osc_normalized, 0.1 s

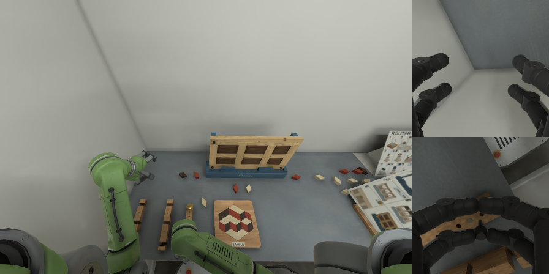R 213 72 54, 4 3 -100, -85 52 -2, 0, tips 18 -8 130, 18 5 130, -18 13 130, -18 -13 130. L 471 270 280, 57 0 -82, -75 42 -52, 66, tips 19 41 146, 18 -41 147, -18 -41 146, -18 41 146. Base. Head 0 45. Camera 113 1 830, 71 0 -71, 0 -100 0

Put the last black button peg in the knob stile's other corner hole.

[0.053, -0.031, 0.053, -0.013, 0.048, -0.164, 1.00, 0.000, 0.000, 0.000, 0.000, 0.000, 0.000, 0.000, 0.000, 0.000, 0.000, 0.000, 0.000, 0.000, 0.000, 0.000, 0.000, 0.000, 0.000, -0.04, 0.000, 0.000, 0.000, 0.000, 0.000, 0.000, 0.000, 0.000, 0.000, 0.000, 0.000, 0.000, 0.000, 0.000, 0.000, 0.000, 0.000]
